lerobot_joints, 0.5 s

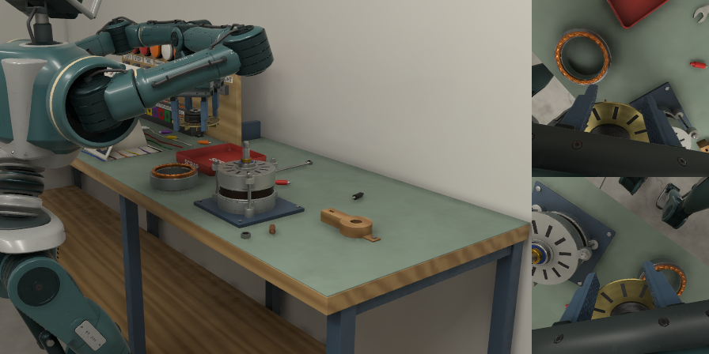R joints 110 29 -93 117 110 -90 41, 344 -67 1043, -2 -3 -100, -72 69 -1, 57. L joints 103 18 -88 95 101 -95 -58, 431 21 1046, 3 1 -100, 70 -71 1, 57. Torso joints 380. Base. Camera -466 -1493 1412, 56 77 -29, 81 -59 0
{"right_j1.pos": 110.4, "right_j2.pos": 28.6, "right_j3.pos": -92.6, "right_j4.pos": 116.7, "right_j5.pos": 110.0, "right_j6.pos": -90.3, "right_j7.pos": 41.1, "right_grip.pos": 51, "left_j1.pos": 103.2, "left_j2.pos": 18.0, "left_j3.pos": -88.1, "left_j4.pos": 95.2, "left_j5.pos": 101.1, "left_j6.pos": -95.1, "left_j7.pos": -57.7, "left_grip.pos": 52, "t1.pos": 380.2, "forward.pos": 0.0, "left.pos": 0.0, "turn_left.pos": 0.0}

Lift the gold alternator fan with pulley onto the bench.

{"right_j1.pos": 111.1, "right_j2.pos": 9.5, "right_j3.pos": -91.1, "right_j4.pos": 106.5, "right_j5.pos": 110.7, "right_j6.pos": -86.7, "right_j7.pos": 49.7, "right_grip.pos": 51, "left_j1.pos": 102.7, "left_j2.pos": 36.2, "left_j3.pos": -86.2, "left_j4.pos": 110.0, "left_j5.pos": 102.7, "left_j6.pos": -96.7, "left_j7.pos": -60.2, "left_grip.pos": 51, "t1.pos": 380.4, "forward.pos": 0.1, "left.pos": 0.1, "turn_left.pos": 0.0}
